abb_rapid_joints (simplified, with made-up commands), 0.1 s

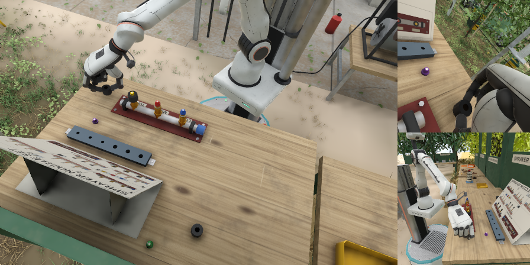R joints 30 18 102 -19 28 10, 633 -324 33, 0 0 -100, 80 -61 0, 15, tips 24 40 154, 25 90 156, 9 63 89, -14 60 80, -31 59 72. Torso joints 399. Camera 946 340 767, -47 -29 -83, -64 76 9
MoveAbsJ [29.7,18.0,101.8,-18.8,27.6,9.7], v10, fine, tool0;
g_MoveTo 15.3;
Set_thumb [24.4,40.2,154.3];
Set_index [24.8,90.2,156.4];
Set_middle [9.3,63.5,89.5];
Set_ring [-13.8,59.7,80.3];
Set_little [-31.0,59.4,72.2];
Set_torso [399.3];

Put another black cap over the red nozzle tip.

MoveAbsJ [31.8,16.4,101.1,-1.4,29.4,-16.1], v800, fine, tool0;
g_MoveTo 0.0;
Set_thumb [24.3,47.2,152.1];
Set_index [26.0,83.2,153.8];
Set_middle [9.3,62.9,89.7];
Set_ring [-14.0,60.4,79.9];
Set_little [-30.3,59.0,72.4];
